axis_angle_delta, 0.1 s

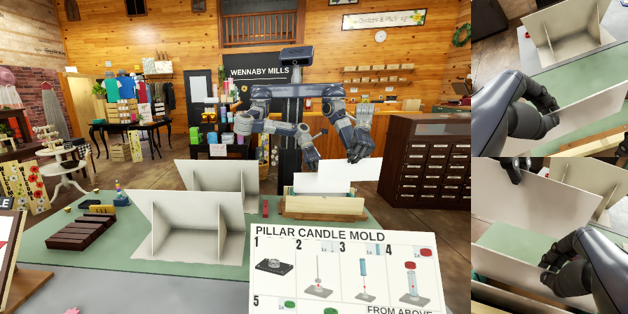R 434 86 1049, 11 38 -92, 99 -7 9, 0, tips 14 41 124, 24 53 125, 6 53 125, -10 43 56, -22 42 51. L 514 175 1143, 3 -34 -94, -100 -7 -1, 0, tips 15 -42 124, 23 -54 125, 6 -53 125, -10 -43 56, -22 -42 51. Base. Camera 1434 -184 1446, -94 -13 -30, -13 99 -3

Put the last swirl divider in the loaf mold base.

right position: 0.0 0.2 -0.7; rotation: -0.99 0.17 0.00 1.1; thumb: 0.6 3.6 -2.0; index: -0.5 -1.6 -0.8; middle: -0.1 -2.0 -1.3; ring: 0.0 0.0 0.0; little: 0.0 0.0 0.0
left position: 0.0 0.0 0.0; rotation: 0.99 -0.13 0.01 0.1; thumb: 0.6 -3.7 -2.1; index: -0.4 1.9 -0.9; middle: -0.2 1.9 -1.2; ring: 0.0 0.0 0.0; little: 0.0 0.0 0.0
base: 0.0 0.0 0.0
